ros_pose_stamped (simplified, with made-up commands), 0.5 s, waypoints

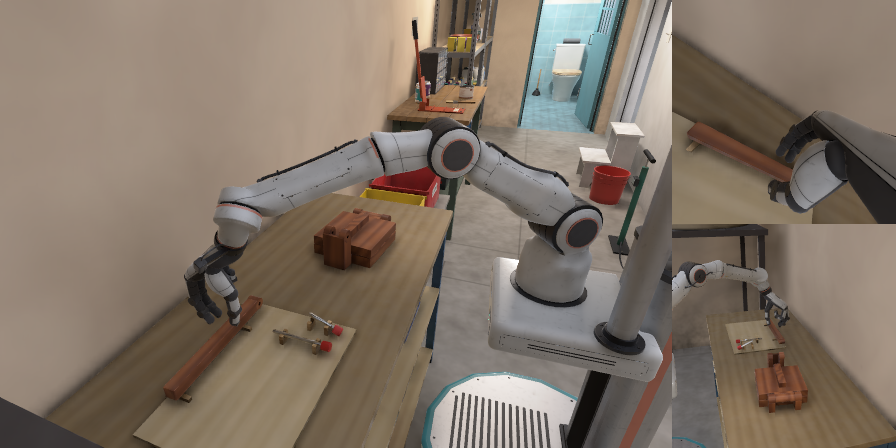R 759 347 93, -18 0 -98, 97 -18 -17, 44, tips 21 34 176, 34 99 178, 9 99 178, -14 57 93, -30 55 84. Base. Camera 258 953 710, 30 -83 -47, -94 -33 -3
pose: {position: {x: 0.7585, y: 0.3466, z: 0.0935}, orientation: {x: -0.765, y: -0.639, z: 0.067, w: 0.058}}
gripper: {position: 0.0441}
thumb: {thumb_x: 0.0212, thumb_y: 0.0340, thumb_z: 0.1764}
index: {index_x: 0.0337, index_y: 0.0993, index_z: 0.1780}
middle: {middle_x: 0.0086, middle_y: 0.0994, middle_z: 0.1777}
ring: {ring_x: -0.0140, ring_y: 0.0567, ring_z: 0.0934}
little: {little_x: -0.0304, little_y: 0.0552, little_z: 0.0845}
base: {forward: 0.0000, left: 0.0000, turn_left: 0.000}

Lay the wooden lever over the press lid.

pose: {position: {x: 0.7665, y: 0.3692, z: 0.0882}, orientation: {x: -0.721, y: -0.687, z: 0.061, w: 0.060}}
thumb: {thumb_x: 0.0213, thumb_y: 0.0339, thumb_z: 0.1764}
index: {index_x: 0.0337, index_y: 0.0987, index_z: 0.1779}
middle: {middle_x: 0.0086, middle_y: 0.0988, middle_z: 0.1777}
little: {little_x: -0.0304, little_y: 0.0557, little_z: 0.0841}
base: {forward: 0.0000, left: 0.0001, turn_left: 0.000}
